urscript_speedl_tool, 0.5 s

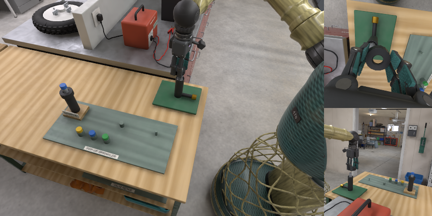R 84 531 649, -1 100 -1, -45 -1 -89, 49. Camera 734, 1 78 63, 100 -2 0

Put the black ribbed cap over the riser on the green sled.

speedl(in_tool([0.005, -0.033, 0.018, 0.00, 0.01, -0.09]), a=5)
rq_move(165)
